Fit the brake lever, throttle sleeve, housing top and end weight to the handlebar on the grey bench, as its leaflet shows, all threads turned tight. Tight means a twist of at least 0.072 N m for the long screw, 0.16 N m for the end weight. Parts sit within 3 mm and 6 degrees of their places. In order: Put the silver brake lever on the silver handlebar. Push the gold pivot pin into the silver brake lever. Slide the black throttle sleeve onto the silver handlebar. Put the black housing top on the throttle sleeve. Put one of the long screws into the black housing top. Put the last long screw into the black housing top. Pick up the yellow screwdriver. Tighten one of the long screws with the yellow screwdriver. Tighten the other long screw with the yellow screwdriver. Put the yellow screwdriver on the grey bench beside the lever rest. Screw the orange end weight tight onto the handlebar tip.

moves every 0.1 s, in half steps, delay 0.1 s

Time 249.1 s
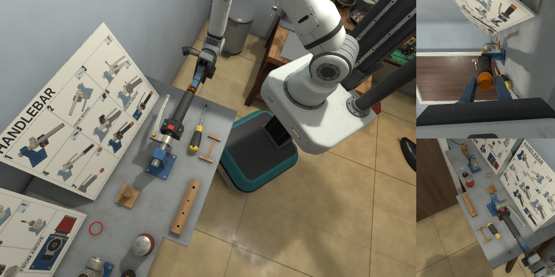C568 R508663354465502406473596512038e536570403

R500500500541500603500
R500500500541500603500
R500500500539500603500
R500500500539498603500
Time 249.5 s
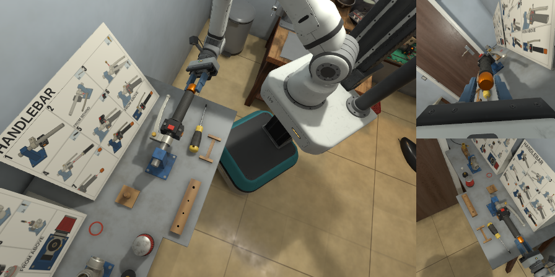C568 R508663354464502407413534535038e537570403

R498500501542500605500
R498500501542500605500
R500500500539500603500
R500500500539498603500
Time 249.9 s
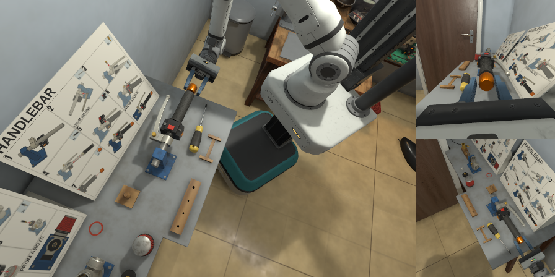C568 R508663354463502407413463534038e536570403

R500500500541500603500
R500498500541500603500
R500498500539500603500
R500498500540498605500
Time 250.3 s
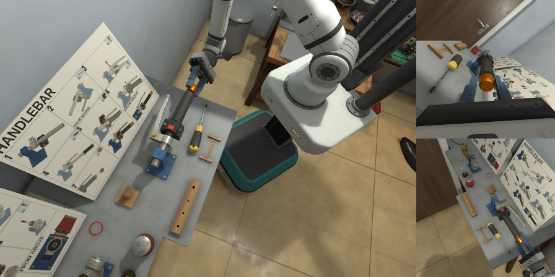C568 R508663354462501407466407513038e536570404

R500500500541498603500
R500498500540500599485
R500498500525500566500
R501500502509500524500
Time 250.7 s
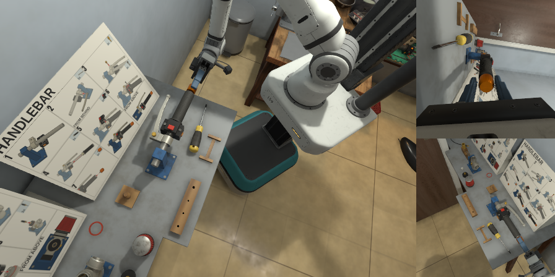C568 R508663354463500407537408485038e536570404

hold
hold
hold
R500500500498500494500
R500500500485500461504
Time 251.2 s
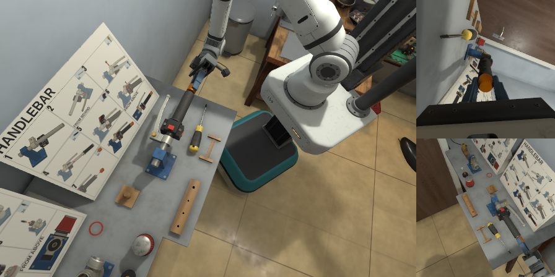C568 R508663354463500407541410484030e536570404

R500502500469500421500
R500502500462500401500
R500502500461500397500
R500504500460500395500
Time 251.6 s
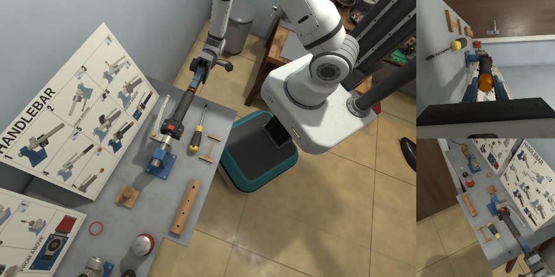C568 R508663354463500407486401505030e536570404

R500504500460500395500
R500504500460500395500
R502506499460500395500
R502506499460500395500
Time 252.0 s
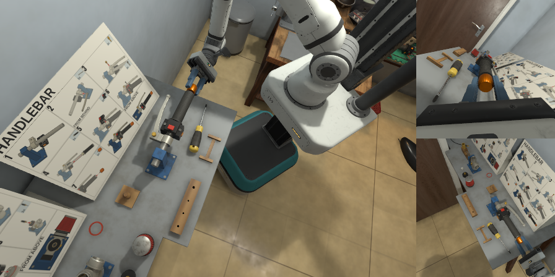C568 R508662354463501407423444530030e537569403

R502506499460500395500
R504506499460500395500
R504506499460500395500
R506506498460498395500
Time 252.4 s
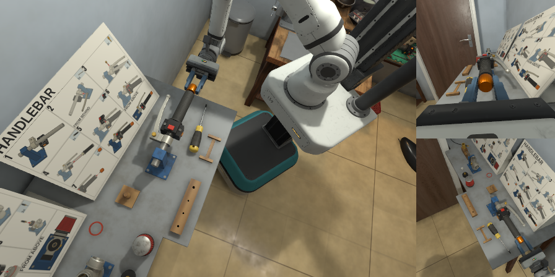C568 R507662354463501407410523536030e537569403

R506506498459498393500
R506504498459498393500
R508504498460498395500
R508504498460498395500
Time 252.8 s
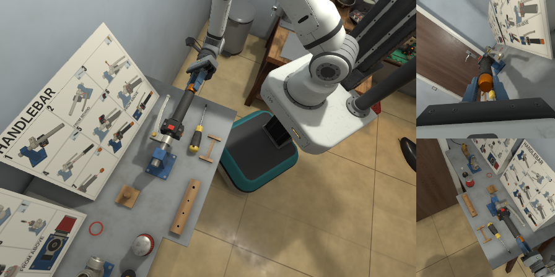C568 R507663354464501407463592515030e536570403

R508502498460498395500
R508502498460498395500
R508500498460498395500
R508500498458498395500
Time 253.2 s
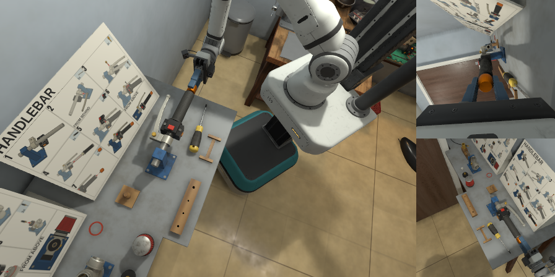C568 R507663354464501407529595490030e536570403

R506500498458498395500
R506498498458498395500
R506498498460498401500
R504498499473498435500
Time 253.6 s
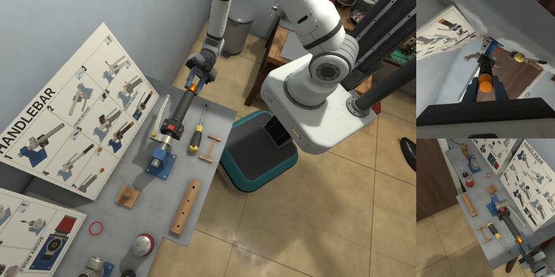C568 R507663354464500407588534466030e536570403

R504498499489498474500
hold
hold
R502500499500500500500
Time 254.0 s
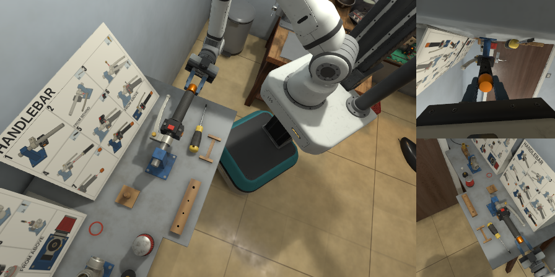C568 R507663354464500407591522465030e536570403

hold
hold
hold
R500500500
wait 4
R502500499500500500510
R504498499500500500508
hold
hold
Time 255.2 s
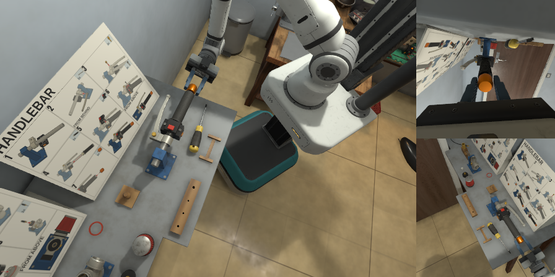C568 R508663353464500407591522465038e536570403

R500500500508500523500
R500500500524498564500
R502500499537498594500
R502500499539500603500
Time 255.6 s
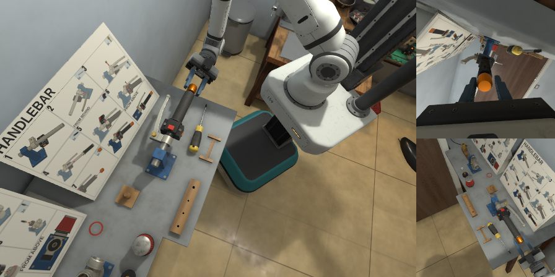C568 R508663353465501406575561472038e536570403

R500500500539500603500
R500500500539500603500
R500500500541500603500
R500500500541500603500
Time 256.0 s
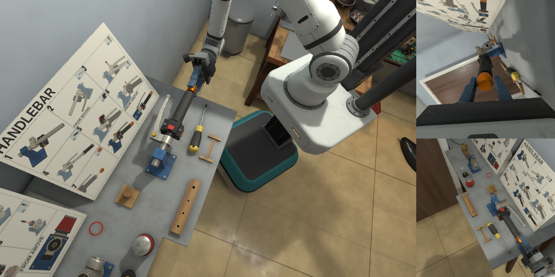C568 R508663353465501406510600498038e536570403

R500500500539500603500
R500502500539500603500
R500502500540500605500
R500500500542500605500
